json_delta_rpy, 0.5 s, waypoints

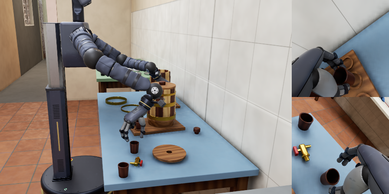R 290 -700 76, 0 0 -100, -97 -26 0, 56, tips 15 11 124, 24 82 126, 7 82 125, -10 40 66, -21 39 59. L 607 -84 84, 0 0 -100, -100 -2 0, 30, tips 15 -23 124, 24 -68 125, 6 -69 125, -10 -43 56, -22 -42 51. Base. Camera 117 -1744 559, 20 94 -27, 98 -20 2

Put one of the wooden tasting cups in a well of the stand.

{"right": {"position": {"x": 0.7, "y": 0.9, "z": -6.1}, "rotation": {"roll": 0.0, "pitch": 0.0, "yaw": 0.1}, "grip": 0.59, "thumb": {"thumb_x": 0.0, "thumb_y": 0.5, "thumb_z": 0.0}, "index": {"index_x": -0.1, "index_y": -0.6, "index_z": -0.5}, "middle": {"middle_x": -0.1, "middle_y": -0.4, "middle_z": 0.0}, "ring": {"ring_x": 0.0, "ring_y": 0.0, "ring_z": -0.1}, "little": {"little_x": -0.2, "little_y": 0.5, "little_z": -0.3}}, "left": {"position": {"x": -0.4, "y": -1.8, "z": -5.4}, "rotation": {"roll": -0.5, "pitch": 0.1, "yaw": 0.0}, "grip": 0.17, "thumb": {"thumb_x": 1.3, "thumb_y": -20.8, "thumb_z": -5.8}, "index": {"index_x": -2.1, "index_y": 10.4, "index_z": -2.3}, "middle": {"middle_x": -0.1, "middle_y": 10.6, "middle_z": -3.5}, "ring": {"ring_x": -0.1, "ring_y": -0.3, "ring_z": -0.1}, "little": {"little_x": 0.8, "little_y": 0.9, "little_z": 0.4}}}
